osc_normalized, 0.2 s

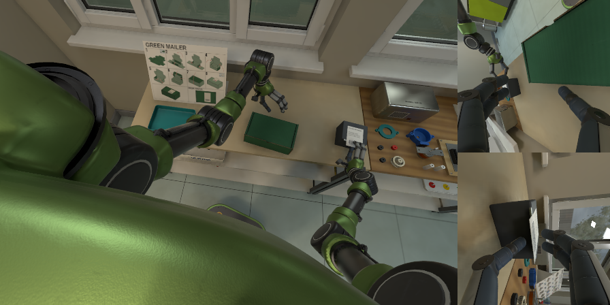R 690 -358 76, 99 12 -10, 10 1 99, 24, tips 0 -21 145, 12 20 147, -12 20 147. L 660 56 171, -17 -72 -68, 20 65 -74, 80, tips 0 49 145, 12 -48 147, -12 -48 147. Base. Camera 87 24 909, 35 17 -92, 43 -90 0

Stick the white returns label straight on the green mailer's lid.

[-0.003, 0.000, -0.001, 0.000, 0.000, 0.000, 0.76, 0.000, 0.027, 0.000, 0.000, -0.031, 0.000, 0.000, -0.032, -0.003, 0.000, 0.000, 0.000, 0.000, 0.000, 0.000, -0.26, 0.000, 0.000, 0.000, 0.000, 0.000, 0.000, 0.000, 0.000, 0.000, 0.000, 0.000, 0.000]
